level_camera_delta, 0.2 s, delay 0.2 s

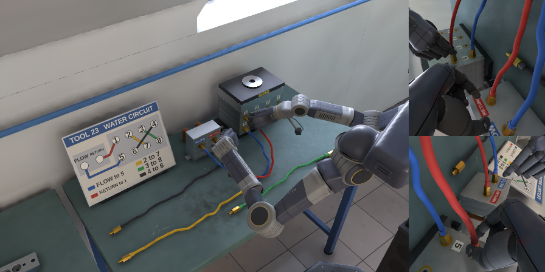R 203 1105 1326, -41 59 70, -81 12 -58, 0, tips 16 36 124, 16 56 125, 7 44 68, -10 40 60, -21 40 55. L 56 1098 1186, -52 58 63, -81 -12 -57, 19, tips 15 -23 124, 15 -70 125, 6 -44 74, -10 -40 66, -22 -39 60. Base. Camera 1220, 0 67 75, 100 0 0

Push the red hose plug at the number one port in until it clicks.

R493498523501501501500t501522491i504479491m500500496r500501497l500500498 L499501501500500500500t500500500i500500500m500500500r500500500l500500500 B500500500
